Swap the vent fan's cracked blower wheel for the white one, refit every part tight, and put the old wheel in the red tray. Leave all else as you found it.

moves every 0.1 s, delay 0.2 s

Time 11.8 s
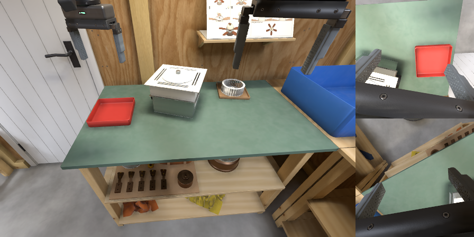C540 R548533320500600500402500519110e577473261 L451545363500600500402500519110e433484302 E512540

hold
R500498500 L500498500
R500493500e500494500 L500493500e500494500
R500487500e501486500 L500487500e499486500
R500480499e501480500 L500480499e499480500
R500475499e497477499 L500475499e503477499
R500471500e494476497 L500471500e505476499
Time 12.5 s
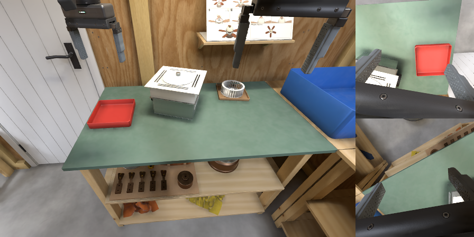C540 R548533320500600500402500519110e576474261 L451545363500600500402500519110e433485302 E512540

R500473500e495476498 L500472500e503476500
R500476500e499477500 L500476500e501477500
R500478500e501478500 L500478500e500477500
R500478500e501478500 L500478500e500478500
R500477500e501477500 L500477500e500477500
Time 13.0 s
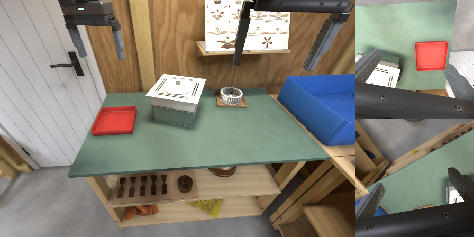C540 R548531320500600500402500519110e575473260 L451543363500600500402500519110e435485302 E512540

R500476500e500477500 L500476500e500477500
R500477500e501477501 L500477500e500477500
R500477499e501477500 L500477500e500477500
R501477500e501477500 L500477500e500477500
R501477500e500477500 L500476500e500477500
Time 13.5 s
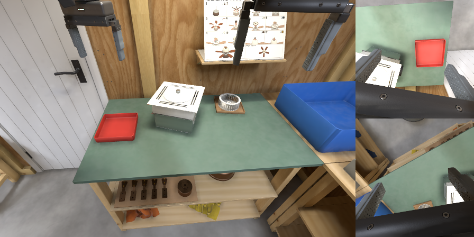C540 R548531320500600500402500519110e575474260 L451543363500600500402500519110e435485302 E512540

R500478500e501477501 L500477500e500477500
R500481499e505478502 L500481500e496478500
R500487500e507483503 L500488500e494483501
hold
R500499500
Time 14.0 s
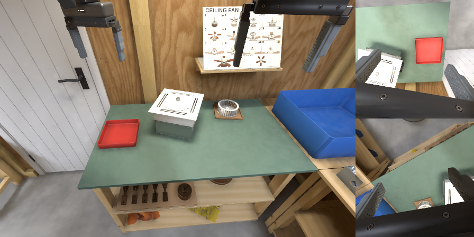C540 R548533320500600500402500519110e577473261 L451545363500600500402500519110e433484302 E512540

hold
hold
L500498499
hold
B504500500
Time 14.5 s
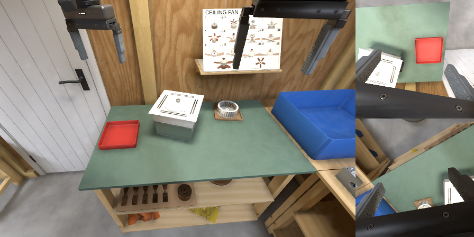C540 R548533320500600500402500519110e577473261 L451545363500600500402500519110e433484302 E512540

B516500500
B532500500
B545500500
B551500500
B550500500
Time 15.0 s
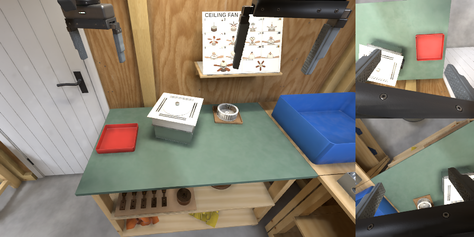C540 R548532320500600501402500519110e577473261 L451544364500600501402500519110e433484302 E512540

B541500500
B527500500
B512500502
B510500513
B520501531
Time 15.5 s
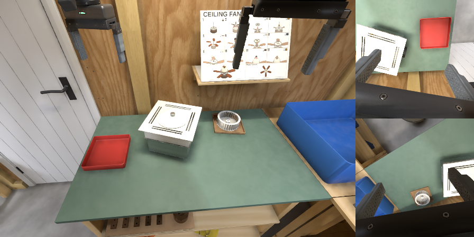C541 R548534320500600499402500519110e576473258 L451546363500600499402500519110e433484299 E512540

R498500501 L498500500 B533501547
B540502553
R499505515 B539502551
B530501540
B515500520
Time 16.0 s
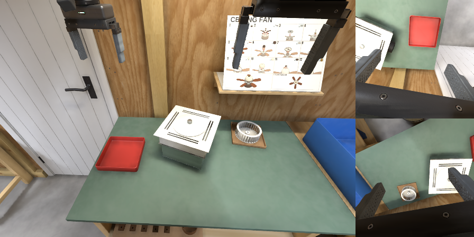C540 R547533320500600500402500519110e577473257 L451545363500600500402500519110e434484301 E512540

R500495484 L500493485
L502493481
R502497483
hold
R500504510
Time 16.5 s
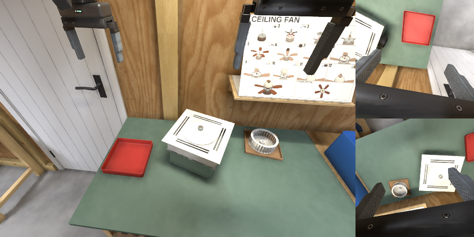C541 R547532318500600500402500519110e577472258 L450544361500600500402500519110e430483299 E512540

hold
hold
hold
hold
hold
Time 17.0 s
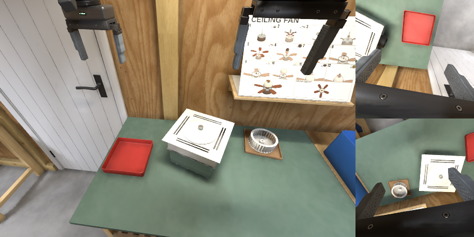C541 R548534320500600499402500519110e577473258 L451546363500600499402500519110e433484300 E512540

hold
E490506
E471518
E454529
E453529
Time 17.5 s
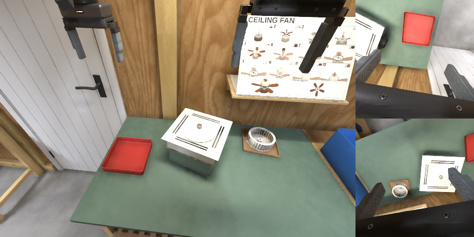C541 R546533321500600500401500517110e576473262 L448545362500600500401500517110e431483300 E511540

hold
hold
hold
hold
hold
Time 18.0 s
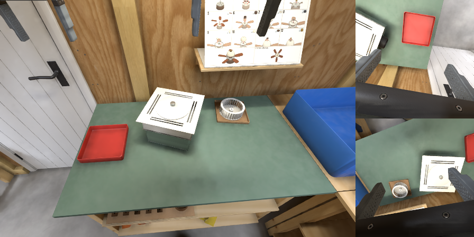C547 R528530327500600500400500499110e568470276 L425542350500600500400500499110e419481288 E500547

hold
hold
R501513502500494500460 L505513502500510500460
R501528506500488500460 L511528506500521500460
R502541509500483500460 L516543509500530500460e485512509
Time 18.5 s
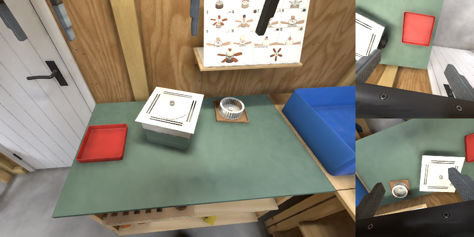C547 R528530328500600500400500498110e568470276 L425542350500600500400500500110e419481287 E500547

R502545510500481500460 L519550511500536500460e488514512
R502546508500480500460 L521553510500539500460e490519518
R502545507500480501460 L521552509500539500460e491525523
R502546507500479501460 L520552509500539499460e491532527
R502546508500480500460 L519552510500539499468e494534528
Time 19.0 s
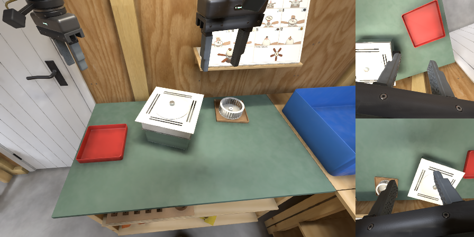C547 R529551331500600500405500468056e577477287 L433565354499600500416500554040e413487292 E500547

R502546509500480500466 L519553511500539500500e497535528
R502546509500480500500 L520553510501540500500e503533526
R502546508500480500500 L521553510501539500500e506534525
R502546507500480500500 L521553509500539500500e508538525
R502546507500480501500 L519553509500537500500e509539524
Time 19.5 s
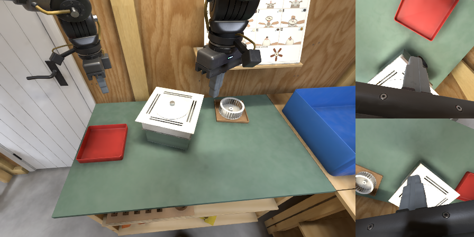C547 R530575335500600500422500437000e581486298 L443592359500600500470500595000e412504306 E500547

R502546508500480501500 L516553508500533500500e509539521
R502546509501480500500 L512547506500523499500e505535516
R502546508501480500500 L507537503500513499500e503527511
R502548507501480500500e499533523 L503521501501506500500e501515506
R502548507500481500500e500536523
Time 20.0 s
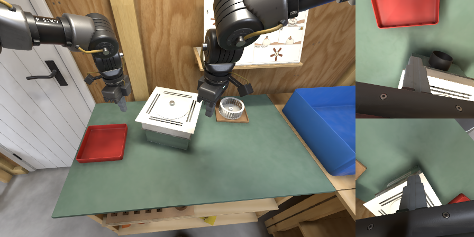C547 R531601340500600500452500412000e579500310 L451619364500600499524501597000e416525318 E500547

R502544506500485500500e500535520
R502537504500490500500e502533516
R501522502501495500500e504522510
hold
hold
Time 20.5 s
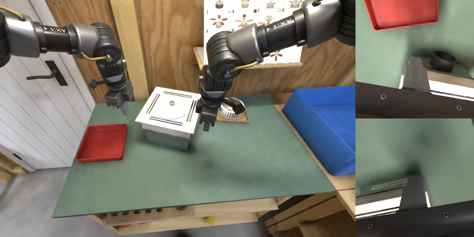C547 R531620342500600499473499404000e578515319 L452621364500600500526500597000e416526319 E500547

R500499499500500500500
R500499499
R499502502503500502500 L501502502501500496500
R497505505509500506500 L504506504504500490500
R496508507513500509500 L506509504506500485500
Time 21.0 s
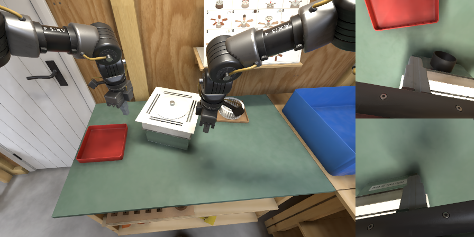C547 R531621343500600500474500403000e579517320 L452621364500600500526500597000e416527319 E500547

R495508508515500511500 L507509504507500483500
R495508508515500511500 L508508505508500483500
R496507508515500511500 L508508505508500483500
R495513509512500508500 L509513505506500486500
R494523510506500505500 L510523505
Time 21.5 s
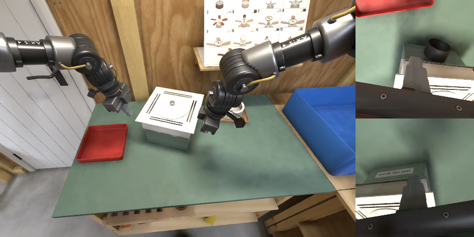C547 R529625346484596523473518405000e589521320 L455625366525596511524482596000e401534315 E500547

R492530511e498533510 L512530506501500498500
R493531511e496534510 L513532506e513518509
R494528510 L511528505e512516508
R495525508 L509525503e511515507
R492518506 L510518501
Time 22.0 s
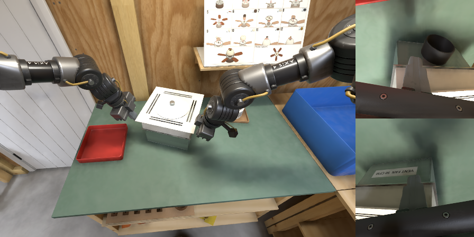C548 R525638352478593530472523407000e591537324 L461639369534593515522477595000e400546316 E500547

R488509505 L513509498
R486502505 L515502497
R486500503 L514500496
R486498503 L512499496
R486495503 L511496497
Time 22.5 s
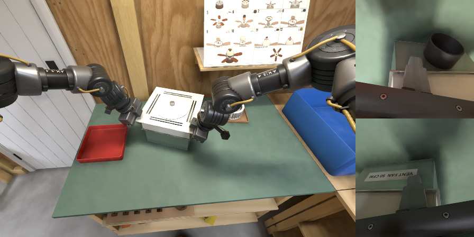C547 R522643354478593530472523407000e587542326 L465643369534593516522476595000e403550319 E500547

R485493498 L511495491
R484493488 L509495482
R482493476 L507495470
R480493465 L506495459
R480493462e486496501 L505495456e482497491
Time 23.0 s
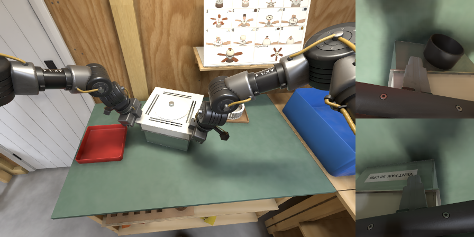C548 R521643351480594529471523407000e585541324 L465643365531594516520477595000e402549316 E500547

R481493463 L506495457e483496491
R482494465 L507495459
R482494466 L508495460
R482494467 L508495461
R482494469 L508495464
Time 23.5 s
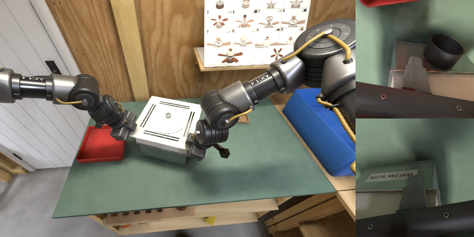C548 R519643334481594530471524407000e579540326 L462644349530594517520476595000e393548312 E500547

R484495480 L509496474
R486498494 L512499488
R495500502 L508501499
R506500502 L498501505
R513495499e520496498 L491496506e489497491
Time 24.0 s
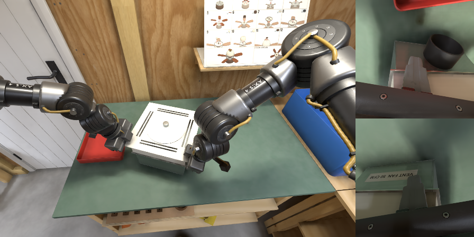C547 R517644325481594530471524407000e573540327 L461644340530594517521476595000e388549310 E500547

R514487496 L487488504
R510476492 L488476498
R508469489 L488468494
R508467488 L487466493
R507469490 L489469494
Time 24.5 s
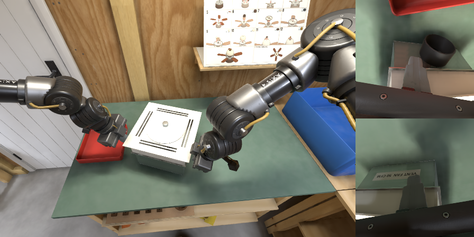C548 R522637322478593530472523407000e580536325 L456637340534593515522476595000e383545306 E500547

R506476491497500497500 L490476496498500503500
R505484492491500493500 L492485496495500510500e515475506
R504490492487500491500 L493489496493500515500
R505492493485500490500 L493491496493500517500
R505492492485500489500 L493491495493500517500
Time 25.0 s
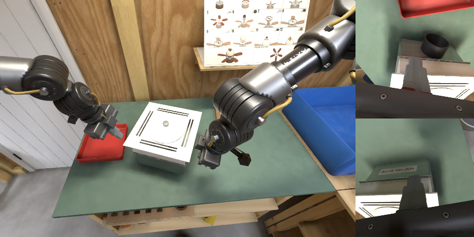C547 R525624317485597521473516405000e581520321 L451624338524597511524484596000e385532304 E500547

R504490491485500489500e488487496 L492491494492500517500
R502492493488500492500e490490497 L493492495494500514500
R501496497
R501499499498500499500
L500500500
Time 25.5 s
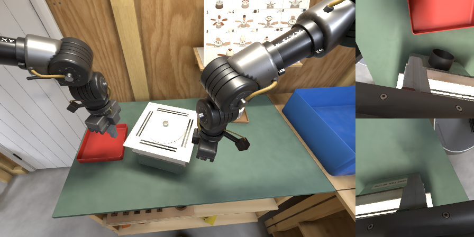C547 R527621314499600500474500403000e577515319 L447621335500600500526500597000e398524310 E500547

hold
R498499501500500500540 L502499499500499500500
R489492511500496500540 L511494496500494500500
R478484523500492500540 L522489492500489500500
R468480533500489500540 L529487490500486500500
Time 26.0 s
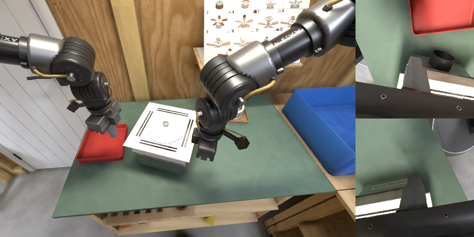C547 R526620315500600500475500403000e577515319 L448621335500600500525500597000e399524310 E500547

R462481538500488500527 L530489489500485500500
R459483540500487500500 L524499491499487500500
R459484541501487500500e458496494 L516509494499491500500e515504507
R459487541501486500500e454499493 L508510497
R460491540501487500500e453505493
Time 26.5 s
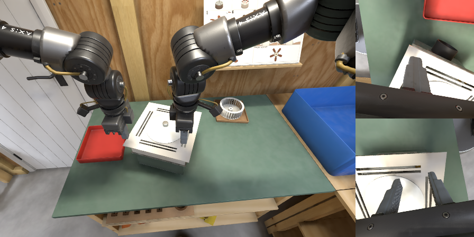C547 R509611332500600499495499400046e564512318 L461617331500600500502500600000e407521314 E500547

R468502532501489500500e460513497
R479513521501493500500e471517500
R490513511 L501500500
hold
R501501501
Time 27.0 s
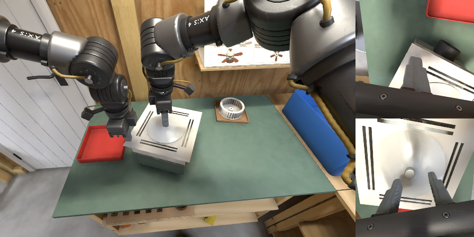C547 R493612348500600500513500401046e543517315 L462619330500600500500500600000e410522315 E500547

hold
hold
R500511502 L500506502
R502520504e502520509 L501512504
R502521503 L501516504
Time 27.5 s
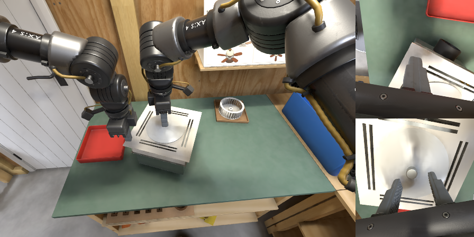C547 R493612348500600500513500401046e543517315 L462619330500600500500500600000e410522315 E500547

R502514503 L501515503
L500512500
R499502498500499500500 L500509499
R499500499
R500501501500500500460
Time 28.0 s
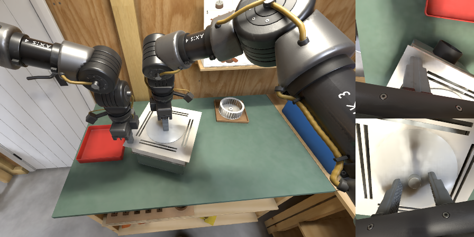C547 R493619349500600500513500401046e543524319 L462624332500600500500500600000e410526317 E500547

R501501502500500500460
R500500502500500500460
R500500502500500500472
R500500499499500500500
hold
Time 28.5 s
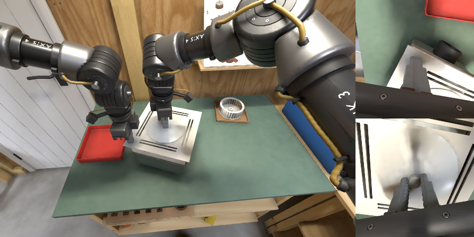C547 R493620349500600501513501401021e543524319 L462624332500600500500500600000e410526317 E500547

R500497499
R500492499
R500487499
R500482499
R500480499
hold
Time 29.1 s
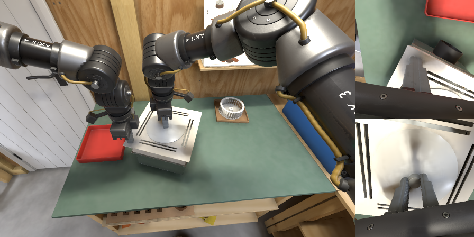C548 R493619349500600500513500401020e543524318 L462624331500600500500500600000e411526316 E500547

hold
hold
hold
R500500501
R500501503
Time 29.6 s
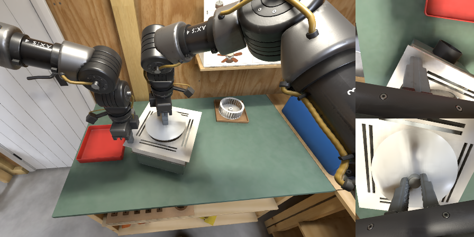C547 R493615349500600500513500401020e543521318 L462624332500600500500500600000e410526317 E500547

hold
hold
hold
R515494497
R532489493
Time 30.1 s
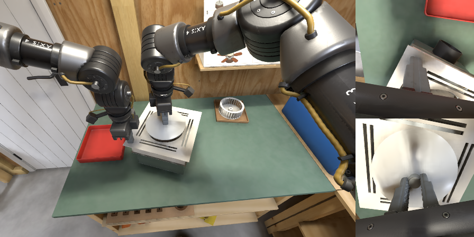C547 R493615350500600500513500401020e543521318 L462624332500600500500500600000e410526317 E500547

R548490490
R554496488e554485502
R557499487e555486499
R557500487e554488496
R557501487e554492494
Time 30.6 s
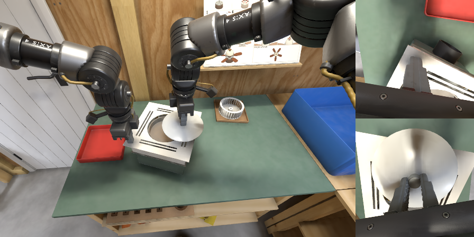C547 R512611345500600500513500401020e561515319 L462624332500600500500500600000e410526317 E500547

R556503488e552495492
R555511488e549502493
R550521489e544510496
R542535490e539527503
R535545492e533538507
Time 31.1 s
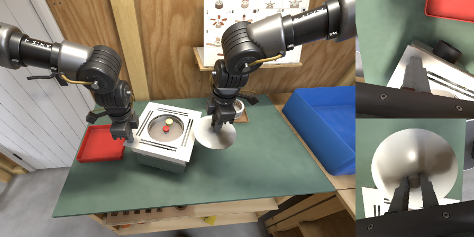C547 R541614339500600500513500401020e588512317 L462624332500600501500499600000e410526317 E500547

R530550494e528542507
R527552495e526548506
R525553495e524551504
R522552496e524552501
R516546497e516544500
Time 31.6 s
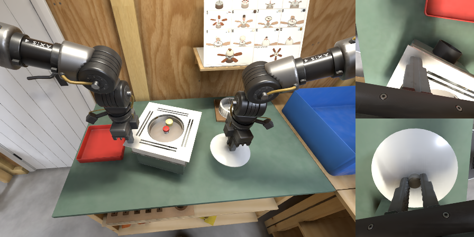C547 R559640334500600500513500401020e607536320 L462624332500600500500500600000e410526317 E500547

R510538498
R504522500
R501509500
R499501501
hold
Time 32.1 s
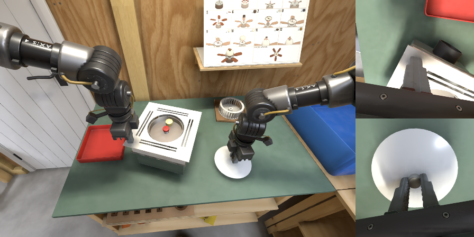C547 R564656333500600500513500401020e611550320 L462624332500600500500500600000e410526317 E500547

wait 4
R499499502
hold
R500500501
hold
hold
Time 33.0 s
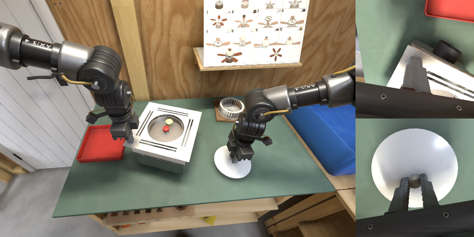C547 R563655333500600500513500401020e611550320 L462624332500600500500500600000e410526317 E500547

R500507502
R501512502
R501512502
R500508501500500500526
R499504501
hold
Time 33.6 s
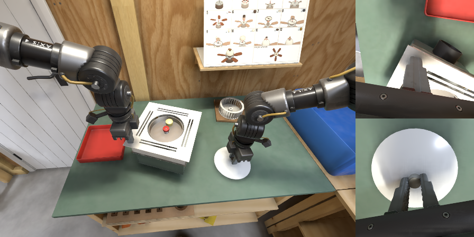C547 R564659333500600500513500401020e611552320 L462624332500600500500500600000e410526317 E500547

hold
R500498501 L500507499
R500486501 L501496500
R497472501500498500516 L505483504
R486460503500490500500e493468501 L518476517
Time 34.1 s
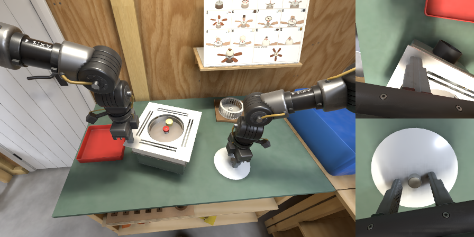C547 R564659333500600500513500401046e611552320 L462624332500600500500500600000e410526317 E500547

R475454505500482500500e481462504 L531479530
R466453507500476500500 L539490539
R463455509500473500500 L539501541e548503511
R462455510500472500500 L531513532
R461455509500472500500 L519521520
